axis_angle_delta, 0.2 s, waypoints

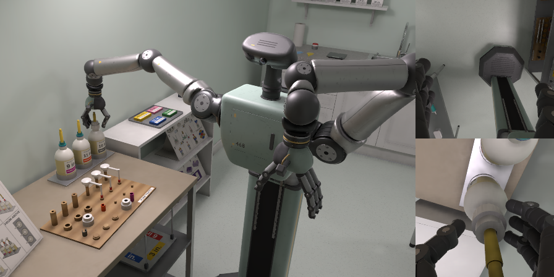R 90 -873 180, 2 -4 -100, 54 -84 5, 55, tips 0 -34 145, 23 34 147, 0 39 147, -23 31 146. L 425 233 421, 0 0 -100, 0 -100 0, 126, tips 0 76 145, 23 -74 147, 0 -74 147, -23 -74 147. Base. Camera 1174 481 940, -75 -49 -44, -56 82 5

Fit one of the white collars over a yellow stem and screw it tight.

right position: 0.0 -0.3 0.0; rotation: 0.02 0.03 1.00 33.8; gripper: 5.2; thumb: 0.0 -0.1 0.0; index: 0.0 -0.1 0.0; middle: 0.0 -0.3 0.0; ring: 0.0 0.0 0.0
left position: 0.0 0.1 0.0; rotation: -0.84 -0.54 0.04 0.1
base: 0.0 0.0 0.1
